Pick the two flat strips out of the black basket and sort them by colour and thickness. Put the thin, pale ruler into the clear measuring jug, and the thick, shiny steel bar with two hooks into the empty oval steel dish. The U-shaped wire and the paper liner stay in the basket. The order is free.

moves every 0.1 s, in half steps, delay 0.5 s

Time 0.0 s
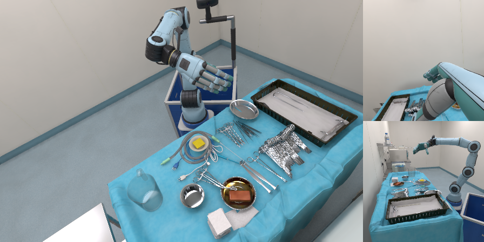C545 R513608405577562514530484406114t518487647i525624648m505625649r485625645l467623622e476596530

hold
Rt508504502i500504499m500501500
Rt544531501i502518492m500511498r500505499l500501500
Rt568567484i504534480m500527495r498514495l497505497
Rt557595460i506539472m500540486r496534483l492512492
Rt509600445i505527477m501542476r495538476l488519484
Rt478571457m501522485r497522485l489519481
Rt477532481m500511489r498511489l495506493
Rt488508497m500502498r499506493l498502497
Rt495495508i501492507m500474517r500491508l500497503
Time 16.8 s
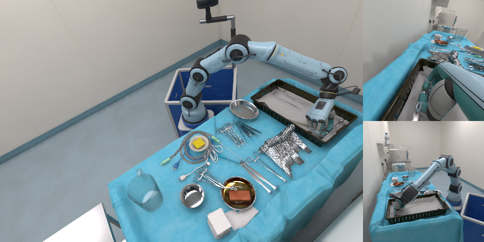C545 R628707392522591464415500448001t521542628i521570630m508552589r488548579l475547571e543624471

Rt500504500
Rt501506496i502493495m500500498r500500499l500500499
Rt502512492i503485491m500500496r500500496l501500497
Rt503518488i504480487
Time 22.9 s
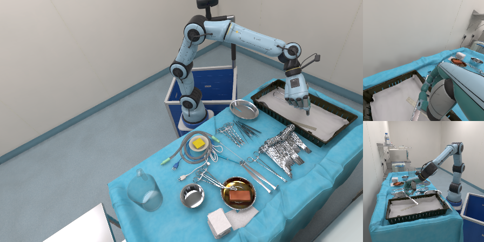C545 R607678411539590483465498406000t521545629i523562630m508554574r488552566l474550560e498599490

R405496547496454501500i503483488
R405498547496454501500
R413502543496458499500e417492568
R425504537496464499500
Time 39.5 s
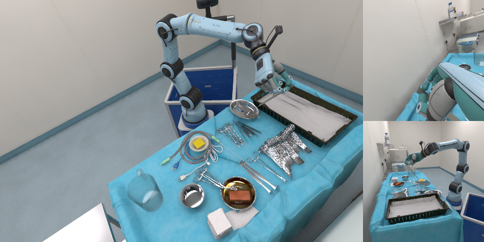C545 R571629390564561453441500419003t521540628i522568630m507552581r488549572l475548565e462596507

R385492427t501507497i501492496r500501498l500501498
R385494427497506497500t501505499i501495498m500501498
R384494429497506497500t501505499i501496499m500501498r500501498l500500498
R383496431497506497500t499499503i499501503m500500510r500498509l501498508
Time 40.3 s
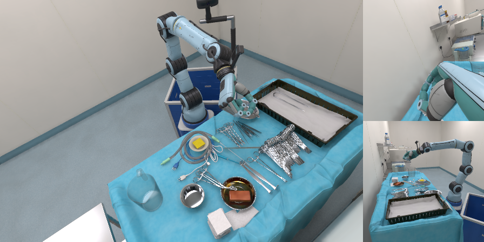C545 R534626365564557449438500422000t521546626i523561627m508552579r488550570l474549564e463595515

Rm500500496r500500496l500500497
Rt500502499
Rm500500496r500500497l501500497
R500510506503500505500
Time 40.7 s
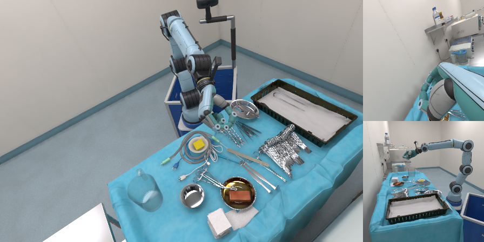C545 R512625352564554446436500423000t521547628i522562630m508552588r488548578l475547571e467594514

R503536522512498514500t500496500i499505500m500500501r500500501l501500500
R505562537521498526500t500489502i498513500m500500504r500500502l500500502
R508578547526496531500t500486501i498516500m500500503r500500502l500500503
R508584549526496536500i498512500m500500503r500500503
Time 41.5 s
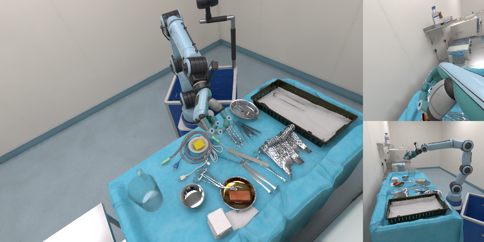C545 R510630353560561449436499423000t521543629i522567630m508552585r488548575l475547568e467594514

R509584549529496534500
R510586547529496534500
R510588547529496534500
R509590549528496536500
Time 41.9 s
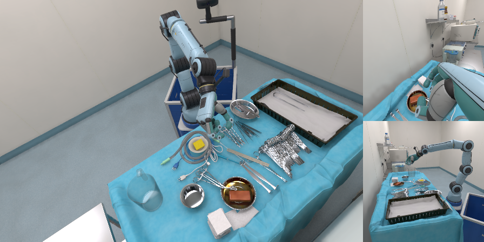C545 R510644361548577459437498422015t520533629i520579630m508552588r488548578l475547570e466594514

R509590549528496536500
R510590547529496534500
R510594541527496534500
R509596532526498531500
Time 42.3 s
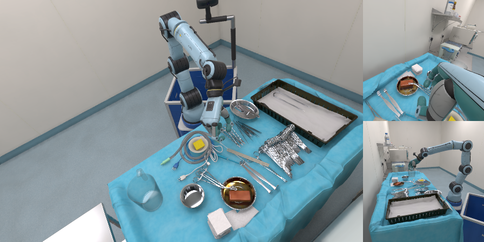C545 R511661372529592475440498420015t520533628i520579630m508552588r488548578l475547571e466594511

R506594521521498526500
R505590510519498521500
R503588503515498518500
R504576499512498514500
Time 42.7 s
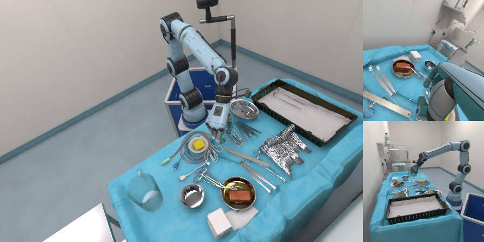C545 R512677381509599491442498419015t520533628i520579630m508552588r488548578l475547571e468594505

R503550499
hold
hold
R500500500500500500500
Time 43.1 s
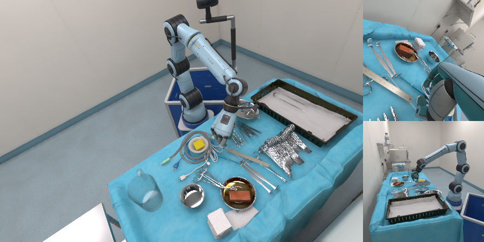C545 R512693386492600505443499418015t520533628i520579630m508552588r488548578l475547571e474595495

hold
hold
R507508498
R514518494500498500500
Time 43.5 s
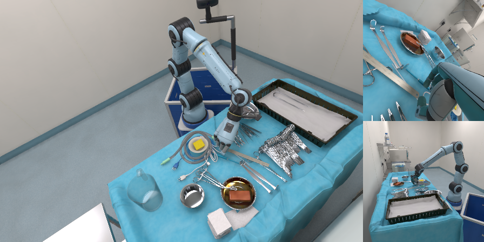C545 R512703386486599510444500417015t520533628i520579630m508552588r488548578l475547571e479596488

R517524493
R514524494
R510520495
R506518496
R503516497
R503514499
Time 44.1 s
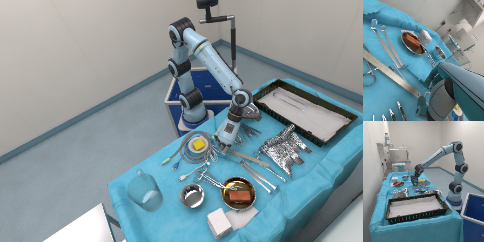C545 R513704386486598510444500417015t520533628i520579630m508552588r488548578l475547571e480597487

R503510499
hold
hold
R500502500
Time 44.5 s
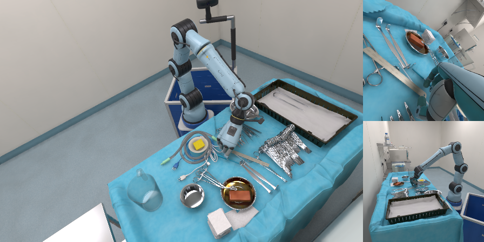C545 R515708385486598510445500417015t520533628i520579630m508552588r488548578l475547571e482598484

hold
hold
Rt500503500i500497500
Rt500505500i501495500
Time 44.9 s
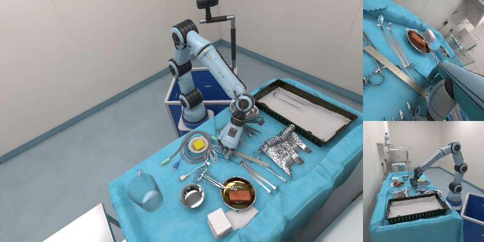C545 R516710384486598510445500417015t520533628i520579630m508552588r488548578l475547571e483598483

Ri501495500
Ri501495500
Ri500495500
Rt500501500i500495500
Rt500499500i500499500
Rt500500499i500498499
Rt501502498i501497498m500500496r500500497l500500497
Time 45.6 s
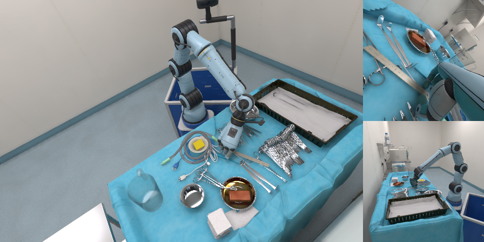C545 R516710384486598510445500417008t520537628i521575630m508552588r488548578l475547571e483598483

Rl501500497
Rt501504499i501496499m500500496r500500496l501501497
Rt500504499m500500496r500500497l501501497
Rm500500496r500500497
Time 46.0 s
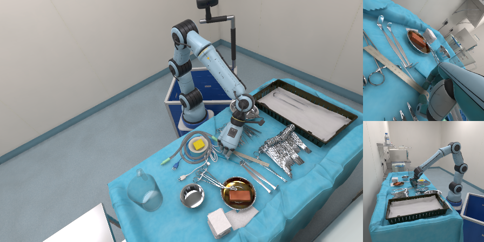C545 R516710384486598510445500417005t520538629i521571630m508552588r488548578l475547571e483598483

Rm500500496r500500497l500500497
Rm500500497r500501497l500500497
Rm500501497r500501497
hold
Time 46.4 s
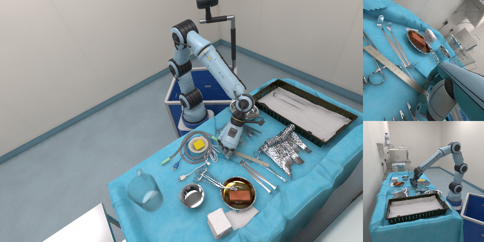C545 R516710384486598510445500417005t521538627i522569629m508552584r488548575l475547568e483598483

R500496500r499501498l500501499
R500490500501500503500
R500484500i500496498r499502499l500501499
R502480501501500503500
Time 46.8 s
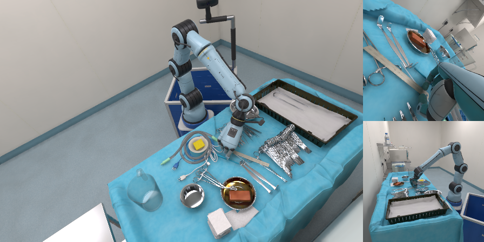C545 R516710384486598510445500417004t521539627i522569630m508552579r489548571l475548564e483598483

R503472499504500506500
R506464496507500511500
R510456495510500514500
R513450494511500518500
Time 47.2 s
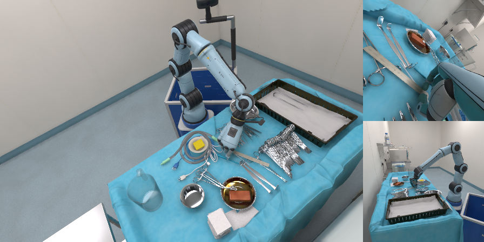C545 R515709384485598510445500417003t521540627i522568630m508553577r488549569l474548562e483598484

R513444492515500519500
R514442488516500522500
R519438485517500524500
R526438483518500529500
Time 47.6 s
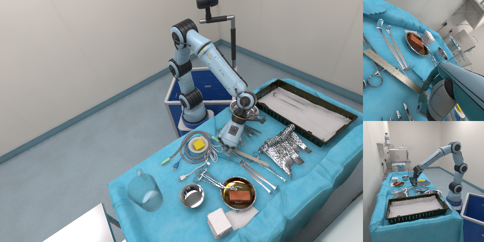C545 R516705384482598512445500417003t521540627i522568629m508553577r488551568l474549562e483598483

R531436481520500529500
R535438477521500532500
R535438476522500530500
R540442473519500531500
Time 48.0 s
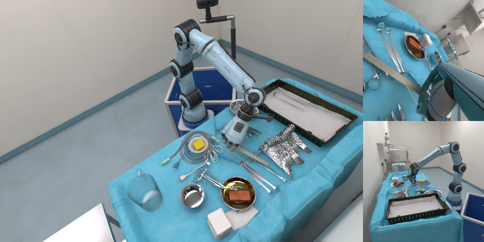C545 R517697383473595518445500417003t521540627i522567629m508553577r488551568l474549562e486597480

R538442474520498529500
R536442474518496529500
R522436478515490524500
R507430483512484521500
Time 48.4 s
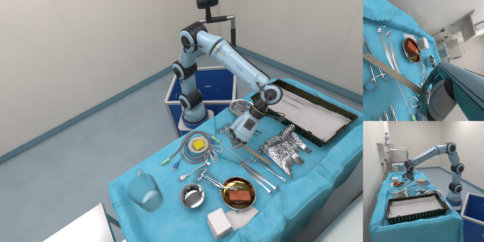C545 R521684380457585529445500417003t521540627i522567629m508553577r488551568l474549562e494599471

R493424489510478516500
R485422493506476514500
R481424494505474512500
R480426496505474512500
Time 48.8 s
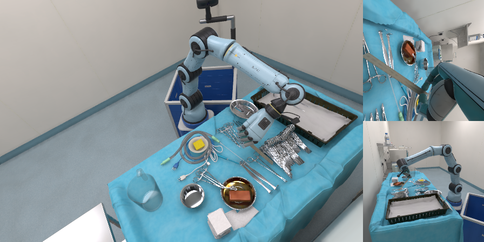C545 R527673376442573538445500416003t521540627i522567629m508553577r488551568l474549562e504604462

R484444497503480509500
R492468499
hold
hold
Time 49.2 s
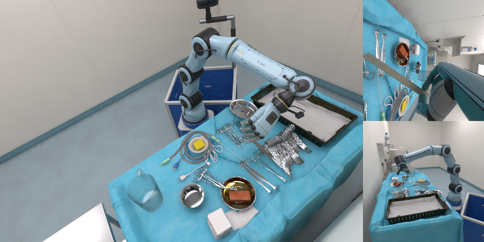C545 R527660374431564535455500411003t521540627i522567629m508553577r488551568l474549562e506604462

hold
R489496496
R475488492502498501500
R446474485501496503500
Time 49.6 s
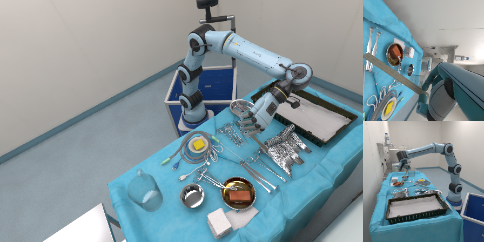C545 R524650373424559527466500406003t521540627i522567629m508553577r488551568l474549562e502601466

R421462477501494504500
R402454473500492506500
R396450471500492506500
R395450468502492507500
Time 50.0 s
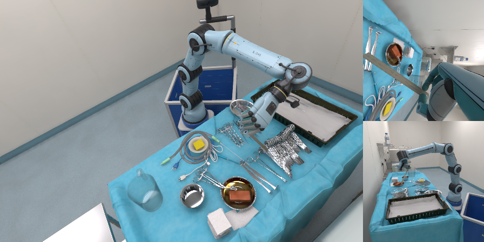C545 R523649372424559527467500406003t521540627i522567629m508553577r488551568l474549562e502601466

R393448468502492507500
R392450470501492509500
R392450470499490508500
R392454470499490508500
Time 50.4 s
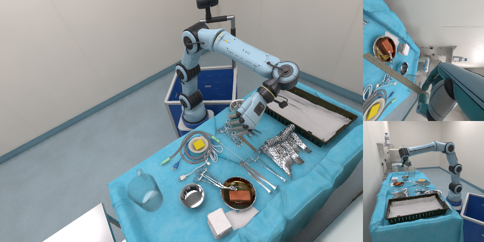C545 R510643368421556525470500405003t521540627i522567629m508553577r488551568l474549562e496599469

R390456469500490506500
R389462467500490506500
R389466467500490506500
R386474468499492508500
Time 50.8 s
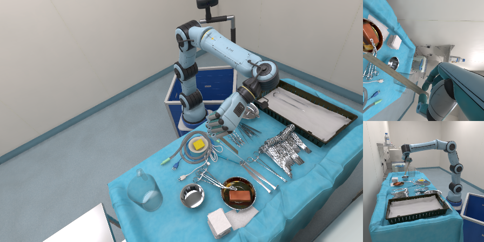C545 R491634363418553522474500403003t521540627i522567629m508553577r488551568l474549562e488596472

R385480467499492508500
R383486467499492508500
R383492465500490506500
R383496465500490506500
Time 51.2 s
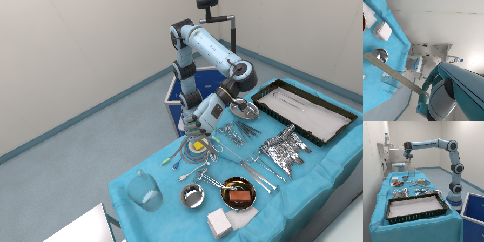C545 R472627357415550518479500402003t521540627i522567629m508553577r488551568l474549562e482594476

R383500465500490506500
R383500467500492506500
R383502467502492507500
R383502465501492509500
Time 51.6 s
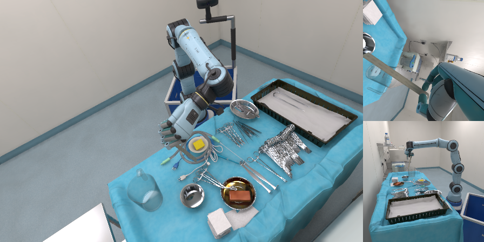C545 R453623351412546515483499401003t521540627i522567629m508553577r488551568l474549562e477594478

R383502465499490508500
R385502465499490508500
R388500468500492506500
R404500471501494504500
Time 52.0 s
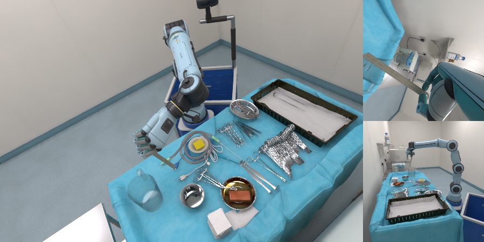C545 R432623345410543511488500401003t521540627i522567629m508553577r488551568l474549562e474594477

R426500476
R456500486499496502500
R479500493
hold
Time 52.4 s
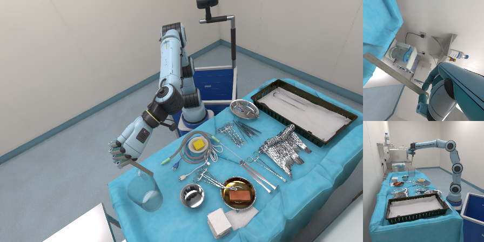C545 R412623339408539507493500400003t521540627i522567629m508553577r488551568l474549562e470594474

hold
hold
hold
R506522494499500502500
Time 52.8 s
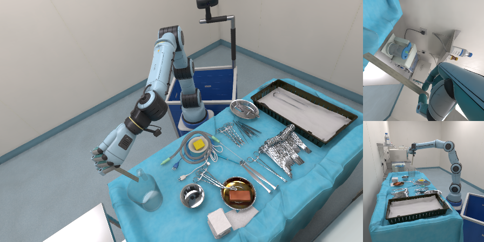C545 R401623335407537505495501400003t521540627i522567629m508553577r488551568l474549562e467595470

R510544488
R515568486
R516576490
R518580495
R520584498
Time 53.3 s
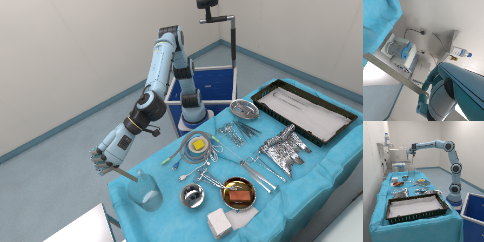C545 R400623335407537504495500400003t521540627i522567629m508553577r488551568l474549562e467595471

R521586500
R520588498
R519588500
R520586498
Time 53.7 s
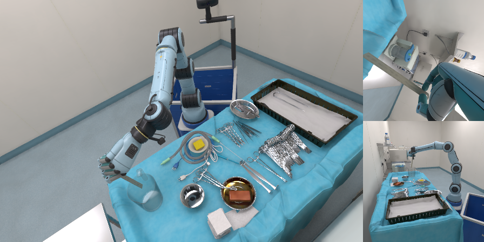C545 R402634333407536504495500400003t521540627i522567629m508553577r488551568l474549562e467596468

R517576499e503506478
R515562499
R511546499
R508534501
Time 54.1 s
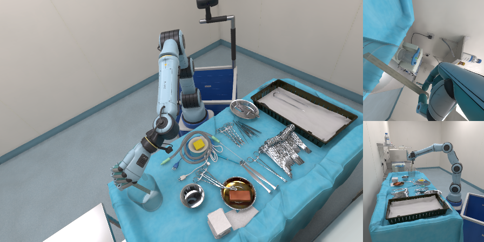C545 R406649332407536504495500400003t521540627i522567629m508553577r488551568l474549562e468598466

R504526501
R504522501
R502516501
hold
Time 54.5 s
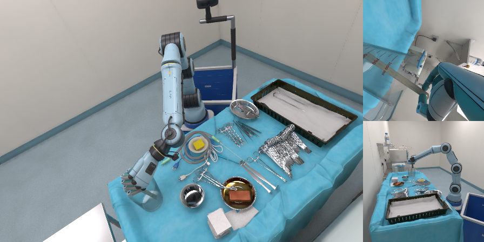C545 R409662332407536504495500400003t521540627i522567629m508553577r488551568l474549562e468600463

hold
hold
Rt500504499
Rt500501500i500501500m500500502r500499502l501499502
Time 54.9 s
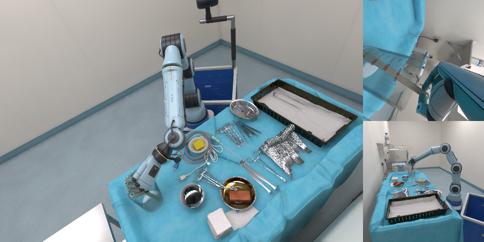C545 R410666332407536504495500400003t521540627i522567629m508553577r488551568l474549562e468600461

Rt500495502i499508500m500501505r500500504l501497504
Rt500491502i499512501m500499506r500499505l500499505
Rt500490502i499511501m499499509l500499504
Rt500494500i499506500r500500502
Rt500498499r500500502l501500502
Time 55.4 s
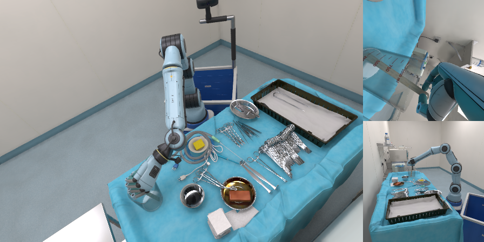C545 R410667332407536504495500400003t520540628i522568629m508553577r488551568l474549562e468601461

Rt500501499r500500502l501500502
Rt500501499r500500502l501500502
Rr500500502l500500502
Rr500499502
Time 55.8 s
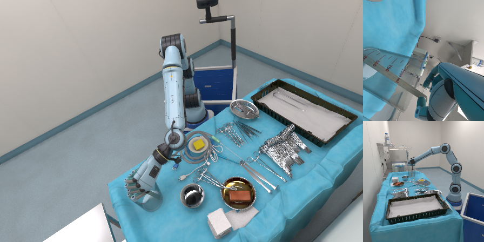C545 R410667332407536504495500400017t520531630i521580630m507552586r488549574l474547567e468601461

hold
Rr500499501
Rr500499501
hold
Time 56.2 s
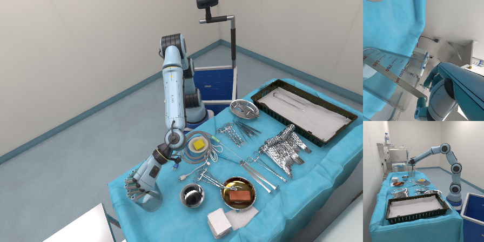C545 R410667332407536504495500400018t520531628i520581629m507552588r488550576l475546570e468601461

R502488501
R506466500
R511446499
R515436500
R523434499
R536432499
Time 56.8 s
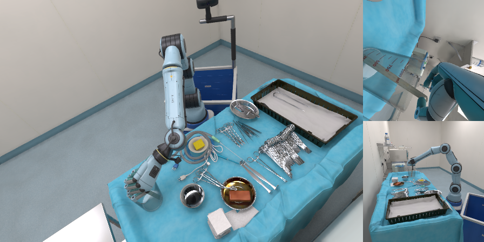C545 R410667332407536504495500400018t520531628i520581629m507552588r488548579l474546571e468601461

R554434496
R571436495
R582438495
R588440495
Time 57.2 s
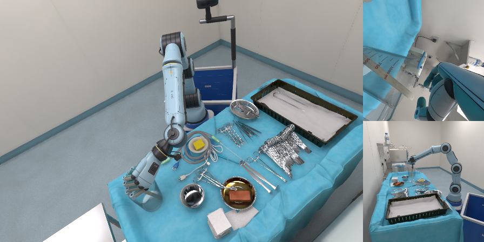C545 R411660332407536504495500400018t520531628i520581629m507552588r488548579l474546571e469599463

R572450498
R545472498
hold
hold
